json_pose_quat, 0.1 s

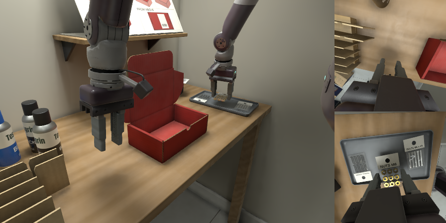R 502 -320 55, 1 -18 -98, -99 -16 2, 57. L 473 246 104, 0 11 -99, 0 -99 -11, 31. Base. Camera 130 446 347, 60 -68 -41, -75 -67 2
{"right": {"position": [0.502, -0.320, 0.055], "rotation": [0.066, 0.759, -0.645, 0.064], "gripper": 0.057}, "left": {"position": [0.473, 0.246, 0.104], "rotation": [0.053, -0.999, 0.002, 0.001], "gripper": 0.031}, "base": [0.000, 0.000, 0.000]}

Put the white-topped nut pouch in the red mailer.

{"right": {"position": [0.493, -0.265, 0.077], "rotation": [0.064, 0.816, -0.572, 0.048], "gripper": 0.055}, "left": {"position": [0.473, 0.247, 0.104], "rotation": [0.052, -0.999, 0.002, 0.000]}}
